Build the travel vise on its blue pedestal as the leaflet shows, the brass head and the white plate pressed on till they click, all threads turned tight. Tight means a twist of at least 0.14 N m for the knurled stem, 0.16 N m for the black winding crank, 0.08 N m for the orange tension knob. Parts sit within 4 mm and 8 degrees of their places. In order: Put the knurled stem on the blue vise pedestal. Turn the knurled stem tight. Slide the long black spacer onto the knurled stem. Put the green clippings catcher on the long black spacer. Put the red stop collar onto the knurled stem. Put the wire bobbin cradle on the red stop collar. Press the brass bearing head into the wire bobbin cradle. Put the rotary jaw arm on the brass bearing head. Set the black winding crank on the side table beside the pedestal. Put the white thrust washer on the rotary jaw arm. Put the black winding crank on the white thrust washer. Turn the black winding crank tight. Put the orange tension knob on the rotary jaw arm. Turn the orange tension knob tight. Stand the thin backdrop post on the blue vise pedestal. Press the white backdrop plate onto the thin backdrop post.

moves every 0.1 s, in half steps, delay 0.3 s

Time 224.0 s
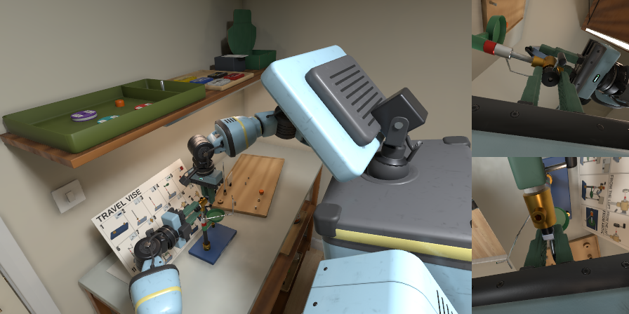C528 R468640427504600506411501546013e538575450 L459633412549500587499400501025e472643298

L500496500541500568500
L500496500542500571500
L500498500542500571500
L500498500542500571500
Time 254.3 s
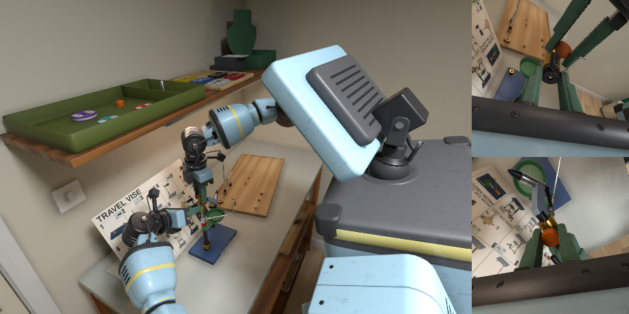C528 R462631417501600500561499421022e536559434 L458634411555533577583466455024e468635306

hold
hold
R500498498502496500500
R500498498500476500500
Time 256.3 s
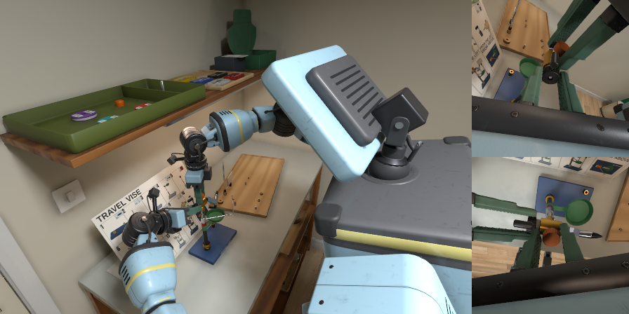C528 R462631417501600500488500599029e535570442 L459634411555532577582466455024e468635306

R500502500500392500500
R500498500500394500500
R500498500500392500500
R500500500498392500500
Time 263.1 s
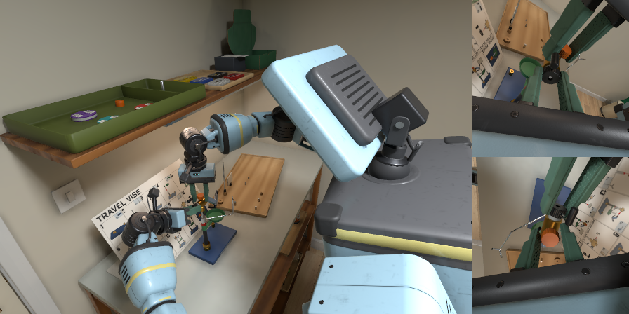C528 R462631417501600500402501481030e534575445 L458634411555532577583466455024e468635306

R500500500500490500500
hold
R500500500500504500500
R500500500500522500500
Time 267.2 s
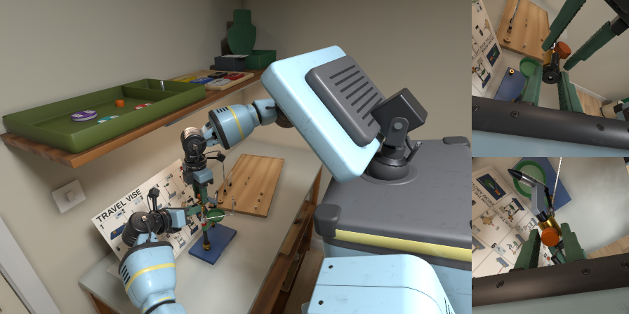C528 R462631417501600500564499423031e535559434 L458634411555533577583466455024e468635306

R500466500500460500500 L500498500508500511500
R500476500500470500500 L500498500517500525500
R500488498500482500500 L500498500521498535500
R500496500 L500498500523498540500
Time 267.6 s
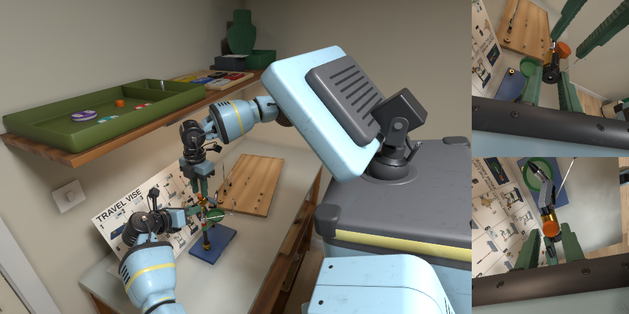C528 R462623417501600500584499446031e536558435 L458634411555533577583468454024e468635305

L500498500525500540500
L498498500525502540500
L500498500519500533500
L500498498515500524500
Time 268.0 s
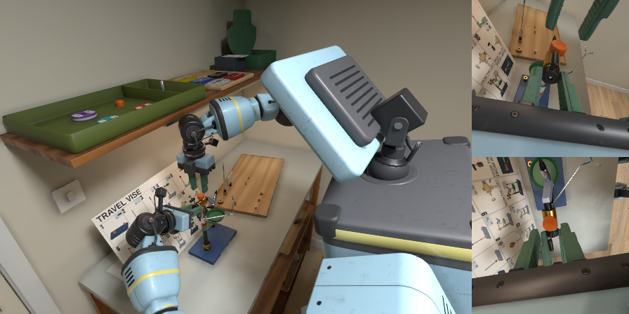C528 R462621417501600500590499456031e536558435 L458634412545535582588499452024e469638301

L500498498508500513500
L500498500
hold
hold
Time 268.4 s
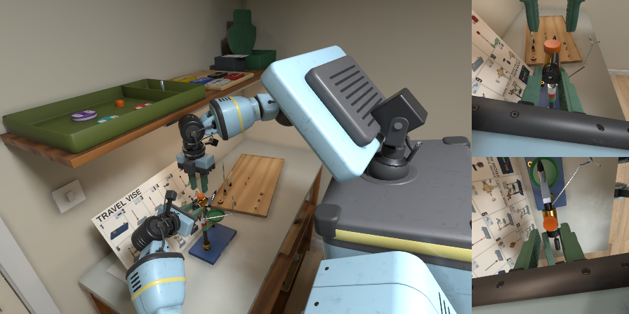C528 R462621417501600500589499455031e536558435 L458634411538533586585526453024e470640298

L500498500497500492500
L500500500492500483500
L500500500491500480500
L500500500492500485500
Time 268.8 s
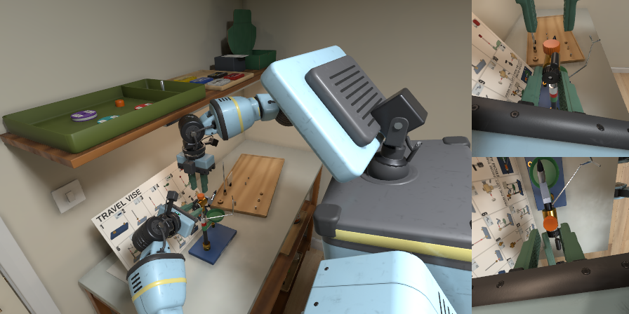C528 R462621417501600500589499455031e536558435 L458634412538534586585524453024e470640298

L500498500495500491500
hold
hold
R524504516502484502493 L500498498502500500512
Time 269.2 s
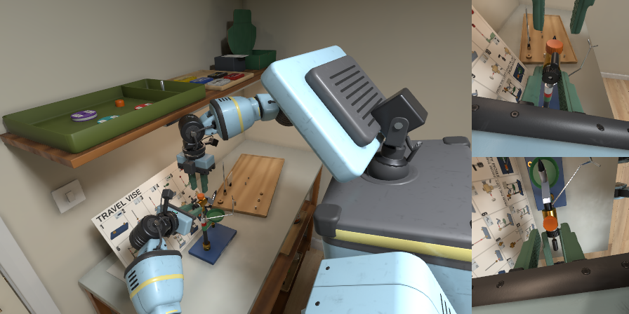C528 R462621417501600500589499455031e536558435 L458634412542534584587511452024e469638300

R548510533505466505500 L499498496
R566510548507454505500e562464561 L488490474
R577514554507446505500 L477482450498498498504
R574514559509442505500 L466474426496486497500
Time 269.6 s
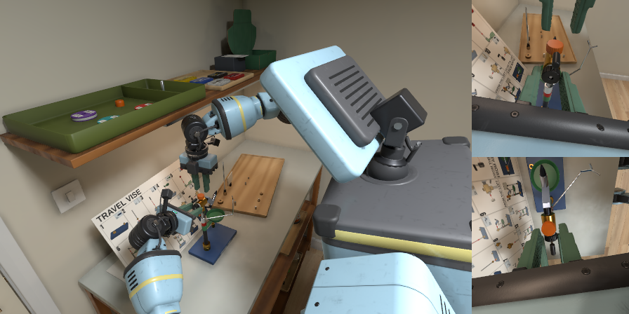C528 R467622421499600502594501467024e541555440 L458634411542534584587511452036e469638299

R566514562509442505500 L464472414494474497500
R557516569510442503500 L465474408491460495500
R546516573509442505500 L467478408487450494500
R535514580509442505500 L467476408487444494500
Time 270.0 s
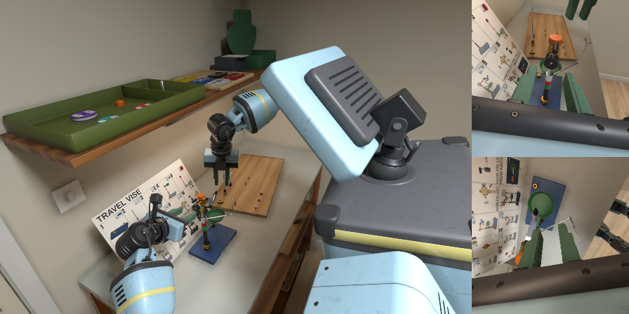C528 R483625434493599508599507510024e557551456 L451628396533535587592509461040e468636285

R526514587509442505500e558542561 L469476407487442492500e525456397
R513516591509444505500e551550556 L469478407485444492500
R502516597509444505500e546542543 L467480406485444492500
R493518604509442505500 L468480402487442492500
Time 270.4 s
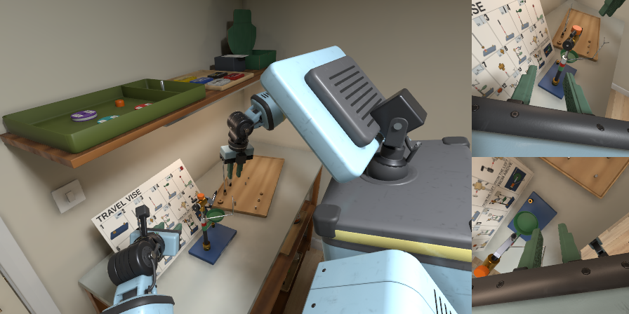C528 R491628451485598510585508552024e571556470 L444623375498544590600502502040e472628260

R485514607511442506500 L470478401487444492500
R474514611511442506500 L470478403487444492500
R466514610509446505500 L471480409487448492500
R465514606509450505500 L477484424489458492500
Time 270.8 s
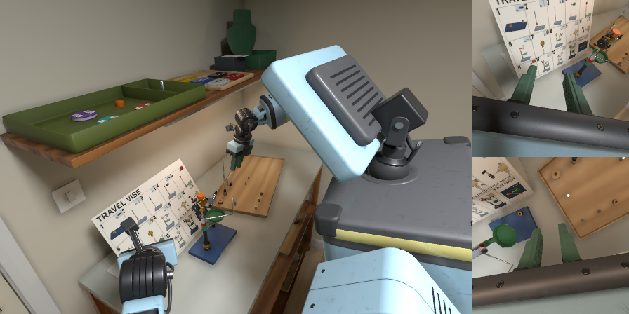C528 R490632474477597508554506584024e579566478 L437618354464554576590499543040e479616243

R466510594509454507500 L485490447493470495500
R473508573507462505500 L492494473496484497500
R480506552506474503500 L497498492498494500500
R488502527504486503500
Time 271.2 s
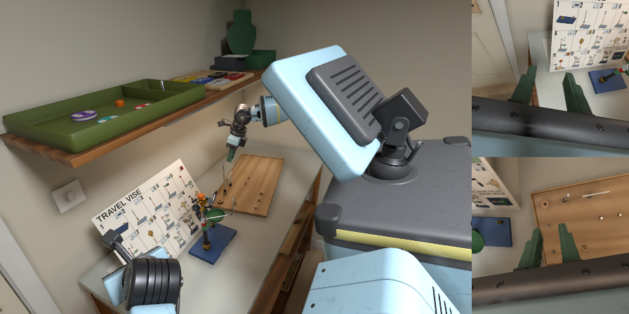C528 R483635497471596504519502598024e575576479 L432615337445561557572500570040e483609236

hold
hold
hold
R490522499500502500500
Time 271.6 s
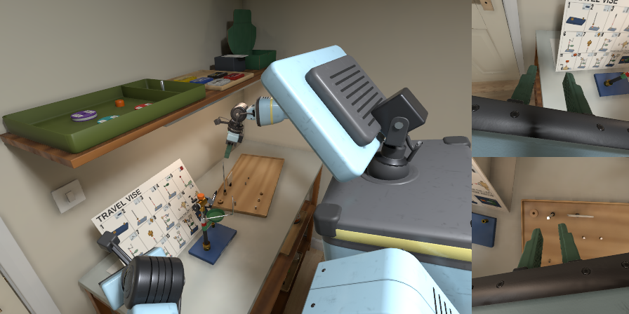C528 R481636504469595502506500600024e571579479 L432615336443561555570500572040e482609237

R482544497
R482550497
R486540500
R488536500
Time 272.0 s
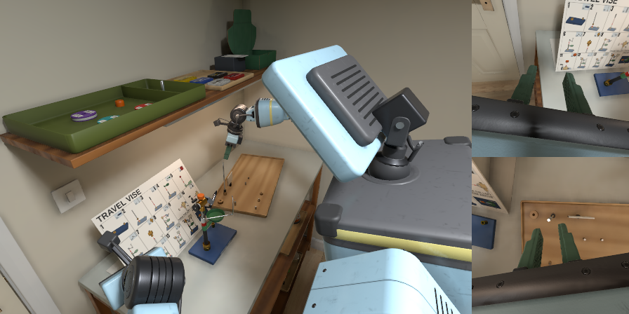C528 R479641504469595502507500600024e569582478 L432615336444561555570500571040e482609237

R490532501
R494520499
R498506500
hold
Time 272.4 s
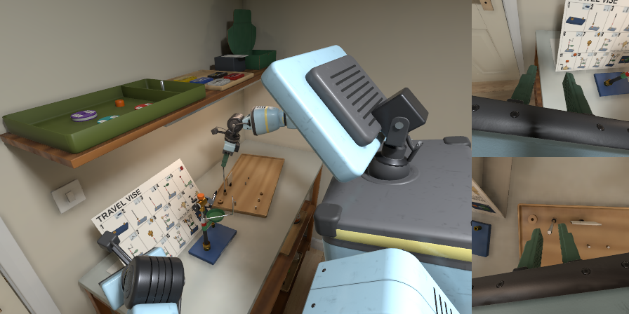C528 R476649504469595502507500600024e565586477 L432615336444561555570500571040e482609237

R500502500500500500476
hold
R500500500
hold
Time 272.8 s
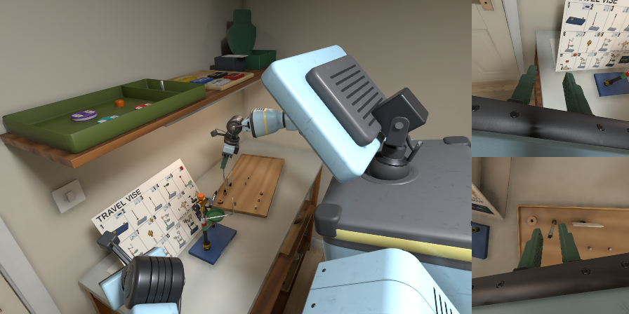C528 R476650504469595502507500600016e565587477 L432614336444561555570500571040e482609237

hold
hold
R500474500
R500452500e503472496
R500446500
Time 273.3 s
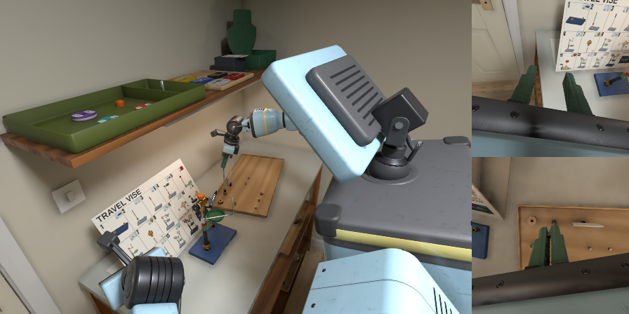C528 R476650504469595502507500600005e565587477 L432615336444561555570500571040e482609237

R500456500
R500474500
hold
hold
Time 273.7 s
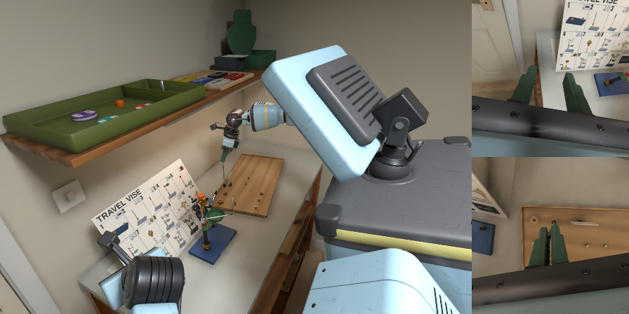C528 R476640504469595502507500600005e566581476 L432615336444561555570500571040e482609237

hold
R492498469500490500500
R485498435500480500500
R477498404500470500500
R470500383498464500500
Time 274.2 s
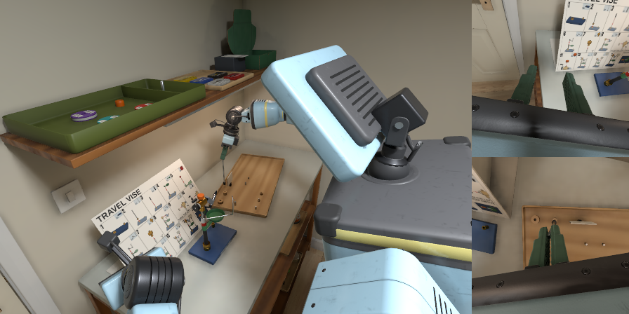C528 R476639503469595502506500600005e566581476 L432615336444561555570500571040e482609237

R470500374498460500500e474486482
R472500375500460500500e469488479
R473498381500462500500e467494477
R475500389500464498500
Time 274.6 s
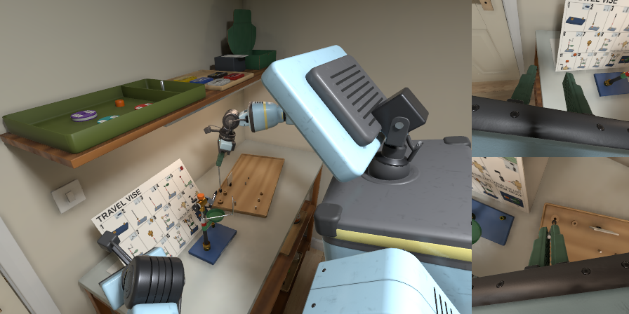C528 R470639481470595494482500598005e562578474 L432614336444561555570500571040e482609237

R480498412500472500500
R486500439498480500500
R492500469
R497500490500496500500
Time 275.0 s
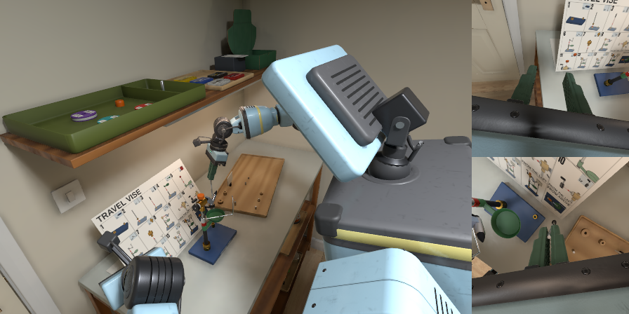C528 R464638456473595487455500589005e555577469 L432615336444561555570500571040e482609237

L500500500
hold
R502502498
R512510486
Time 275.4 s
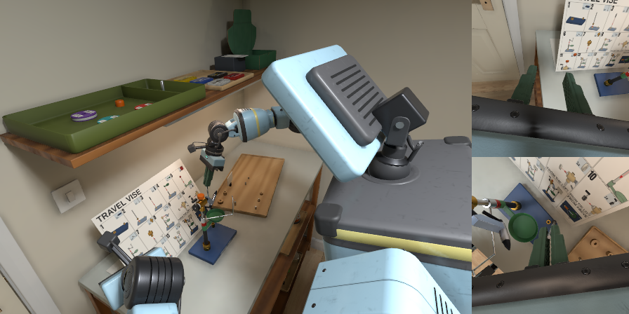C528 R463638450474595484449500586005e554578468 L432615336444561555570500571040e483609237

R520516473498500502500
R515512478
hold
hold
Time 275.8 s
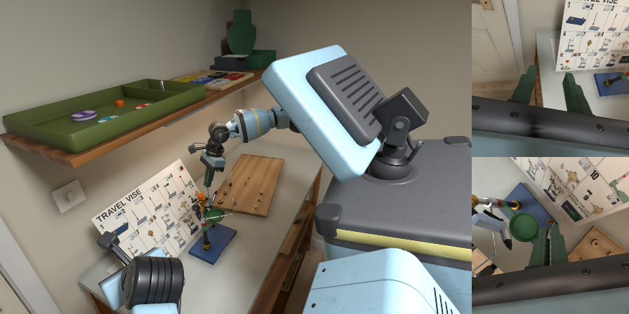C528 R465640447474595484449500586005e555578469 L432615336444561555570500571040e483609236

hold
hold
R502502500
R500506500
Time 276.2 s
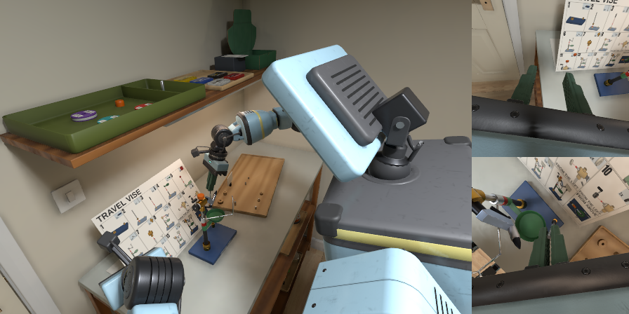C528 R466641445473595484449501586005e556578469 L432615336444561555570500571040e483609236

R500510500
R500512500
R500512500
R500512500
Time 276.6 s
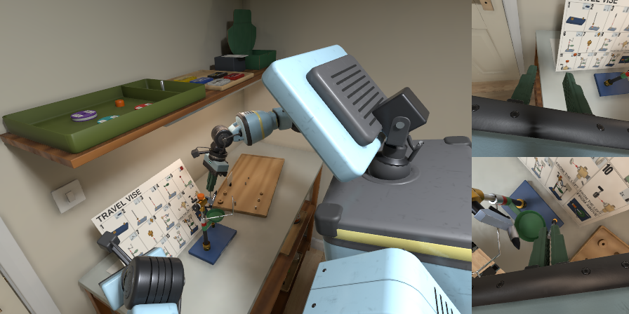C528 R466642445473595484449501586005e556578469 L432615336444561555570500571040e483609236

hold
hold
hold
R500512500
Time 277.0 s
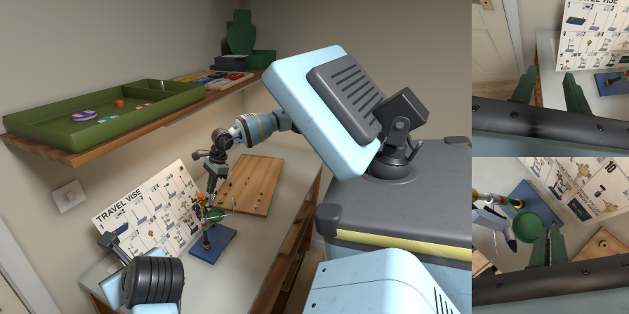C528 R466644445473595484449500586005e555580470 L432615336444561555570500571040e483609236

R500524500
R500520500
hold
hold
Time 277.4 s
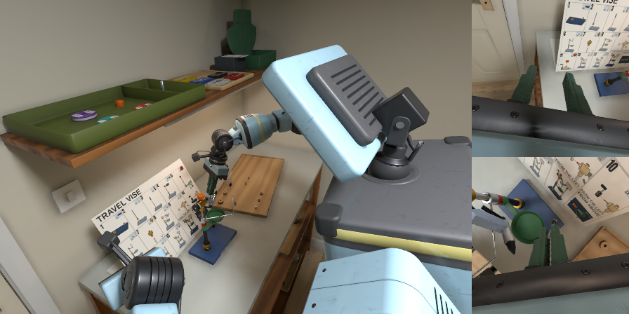C528 R466647446473595484449500586005e555581470 L432615336444561555570500571040e483609236

R500502500500502500527
hold
R500502500500500500500
hold
hold
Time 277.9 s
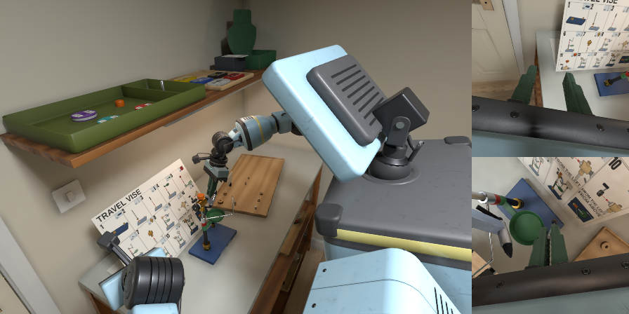C528 R466648446473595484450500586015e555581470 L432615336444561555570500571040e483609236

hold
R506484503
R513456508
R522452529499506504500
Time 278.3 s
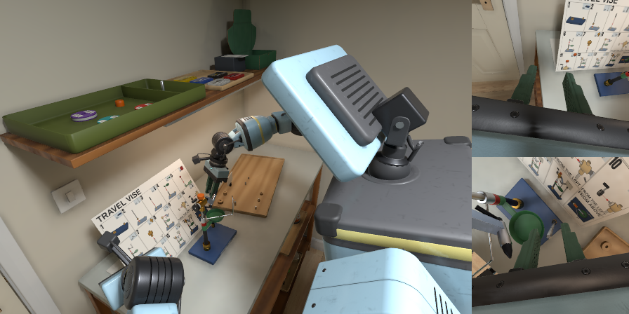C528 R466648445473595484449500586032e555581470 L432615336444561555570500571040e483609236

R529480563499518510500e556486532
R532516589498528516500e569502540
R530538601497534518500
R531550606497536520540
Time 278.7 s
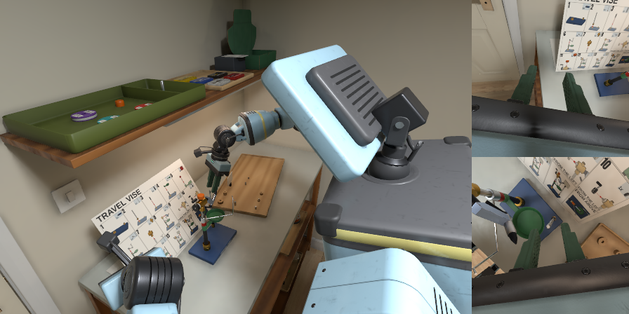C528 R469640450470594485453499588032e563577474 L432615336444561555570500571040e483609236

R529552605497536520540
R529550605499536520540
R531552606499536520535
R533552606497536520500e550528515
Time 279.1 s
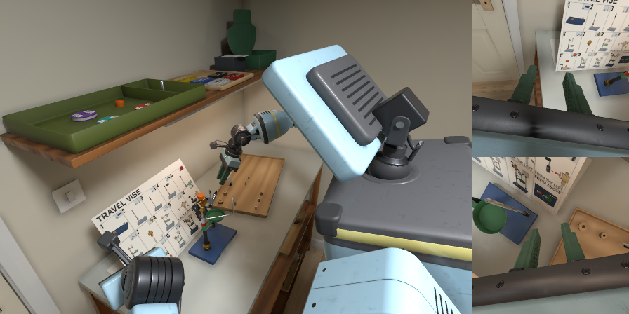C528 R476649473454589493477496597043e578583482 L432615336444561555570500571040e483609236

R531550608497536522500
R529548605499534520500
R530548601499532518500
R528542589500530516500
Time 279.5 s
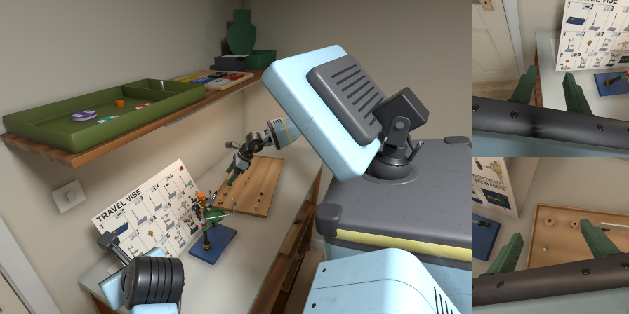C528 R483660496441581506505496600085e589590486 L432615336444561555570500571040e483609236

R521532566500522512500
R512518542499514508500
R504506517499506504500
hold
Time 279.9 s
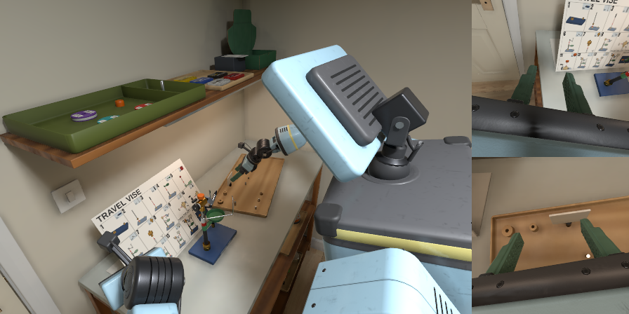C528 R490670516434572520528499596085e593597487 L432615336444561555570500571040e483609236

hold
R500500500
R491510505e482500497
R474526510
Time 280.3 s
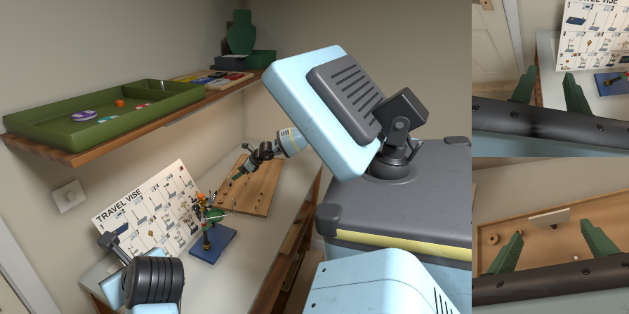C528 R491672520433571523532500595085e593598487 L432615336444561555570500571040e483609236

R464536513
R466536513
R472530512
R474526510502500500500
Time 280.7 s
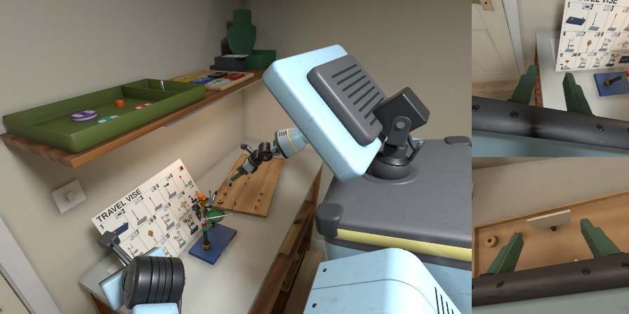C528 R487675521433571523532500595085e586601485 L432615336443561555570500571040e483609236

R481522507
R489510505
R498502502500500500500
hold
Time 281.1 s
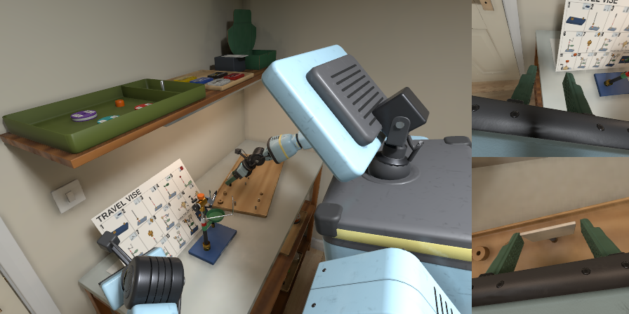C528 R481682524433571523532500595085e579608483 L432615336444561555570500571040e483609236

R502500500
R500500500500500500460
R500500500500500500460
R500500500500500500460
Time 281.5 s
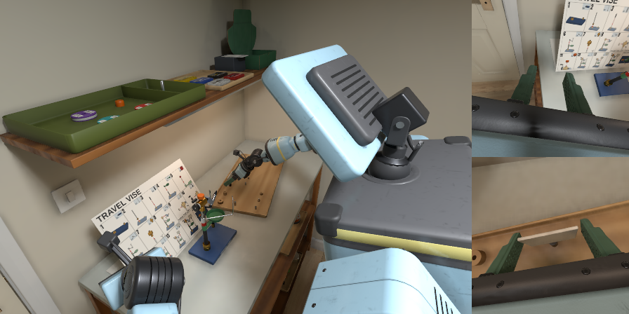C528 R480683524433571523532500595085e579608482 L432615336444561555570500571040e483609236

R500500500500500500460
R500500500500500500490
R500500500500500500490
R500500500500500500490
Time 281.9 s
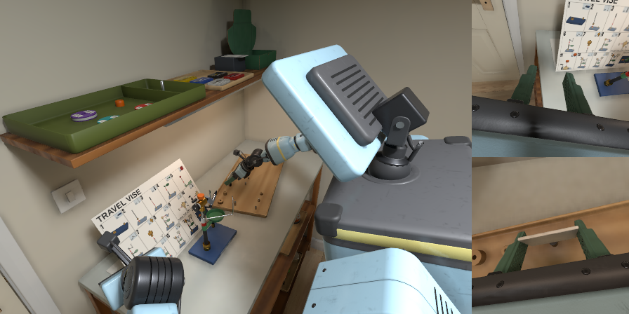C528 R480683524433571523532500595069e579608482 L432615336444561555570500571040e483609236

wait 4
R500482500
R500462500
R500456500
R500466500
R500482500
R500494500
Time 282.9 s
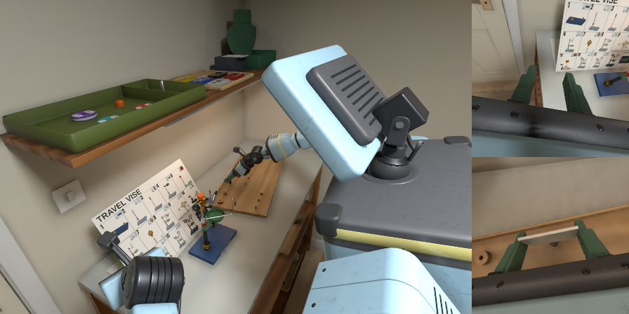C528 R480676524433571523532500595069e581604483 L432614336443561555570500571040e483609236

hold
hold
R500474484
R499446467500502500500
R497418451
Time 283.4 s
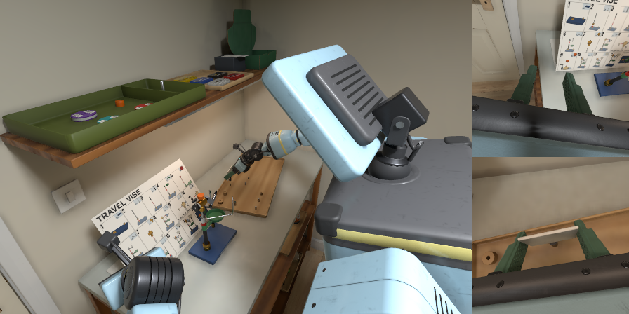C528 R480674524433571523532500595069e582603484 L432615336444561555570500571040e483609236

R499406439498502498500
R497396437498504500500
R496398433500504500500
R496402427500504500500
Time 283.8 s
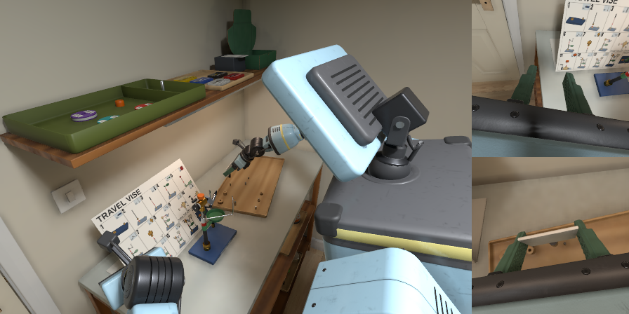C528 R480660516433571524533500594069e587591485 L432615336444561555570500571040e483609236

R496410419500506498500
R495424408498506498500
R495440396498506500500
R494466386500506500500
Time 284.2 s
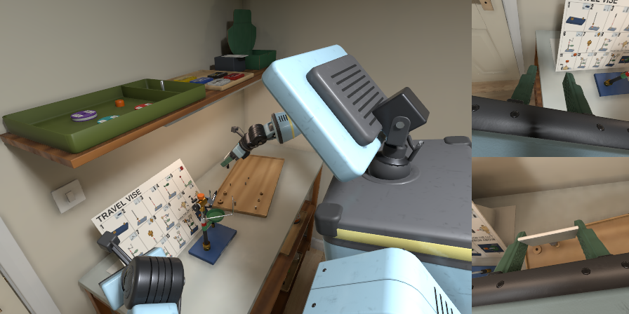C528 R479638501434570526537500593069e591581485 L432615336444561555570500571040e483609236

R493488382500508498500e454472483
R493500378500508498500e444474480
R493502380500508500500e437478475
R495500382498508500500e432480470
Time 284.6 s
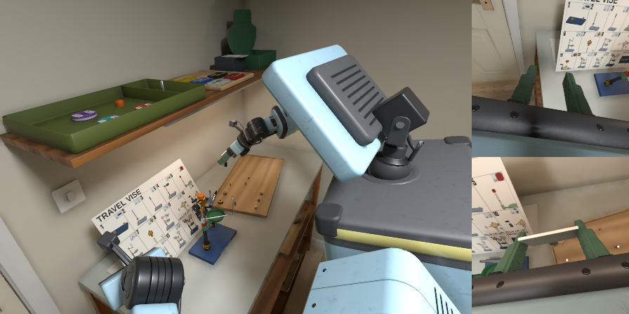C528 R478628478436571529542500591069e585575482 L432615336444561555570500571040e483609237

R495500392498506500500e430480464
R496502415500504498500
R497498439500504500500
R499502467
